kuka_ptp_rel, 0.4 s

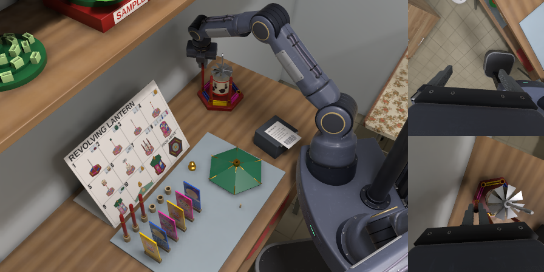R joints 34 40 -24 65 -14 54 -115, 395 -679 167, -9 -27 -96, -95 30 0, 10. L joints 13 4 -9 88 -18 82 -20, 373 427 374, 0 0 -100, 0 -100 0, 110. Torso joints 577. Base. Camera 603 616 1257, -11 -64 -76, -99 15 1

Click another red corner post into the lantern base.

R: PTP_REL {A1 0.59, A2 1.27, A3 0.20, A4 0.10, A5 0.11, A6 -1.40, A7 0.23}
R: GRIP(0.4)
L: PTP_REL {A1 -0.04, A2 0.02, A3 0.03, A4 -0.01, A5 -0.03, A6 0.02, A7 0.07}
